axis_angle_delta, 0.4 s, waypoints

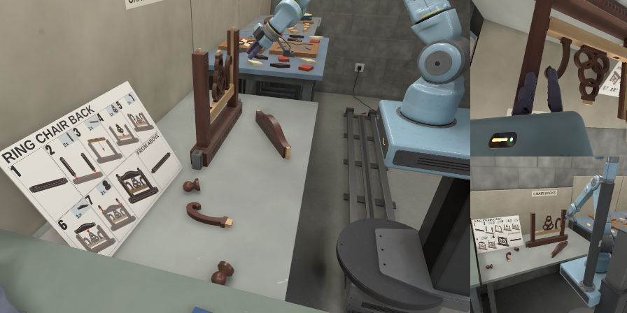R 640 -110 265, 64 4 -77, -42 86 -30, 20. Base. Camera 386 1045 573, 22 -82 -53, -96 -27 1

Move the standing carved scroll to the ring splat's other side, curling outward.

position: 1.7 1.5 1.5; rotation: 0.49 0.36 -0.79 39.0
base: 0.0 0.0 0.0
